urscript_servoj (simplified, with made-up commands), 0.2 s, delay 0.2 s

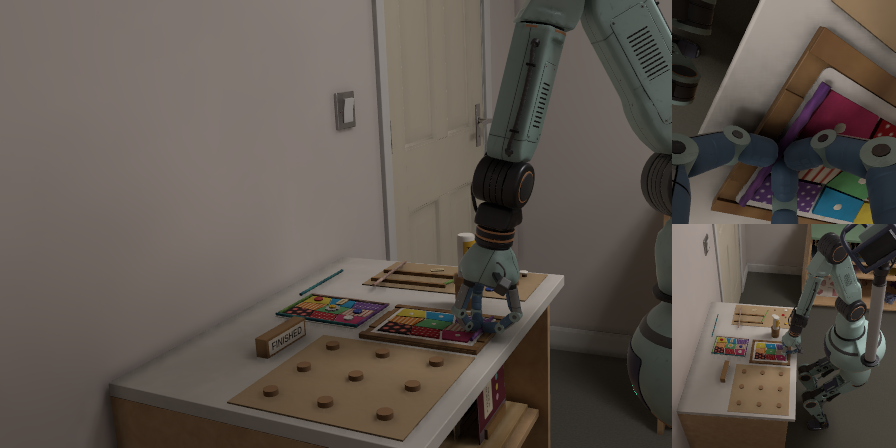R joints -21 9 146 -55 11 81, 275 91 812, 18 -3 -98, 98 -12 18, 4, tips 0 -13 133, 7 5 133, -7 5 133. Torso joints 194. Base. Camera 50 1199 1253, 38 -90 -22, -93 -37 -7
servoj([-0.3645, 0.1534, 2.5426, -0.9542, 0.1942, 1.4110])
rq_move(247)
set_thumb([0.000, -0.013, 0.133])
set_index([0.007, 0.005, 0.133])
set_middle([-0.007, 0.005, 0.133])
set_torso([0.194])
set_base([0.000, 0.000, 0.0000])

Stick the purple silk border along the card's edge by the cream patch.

rq_move(224)
set_thumb([0.000, -0.016, 0.133])
set_index([0.015, 0.008, 0.132])
set_middle([-0.015, 0.009, 0.133])
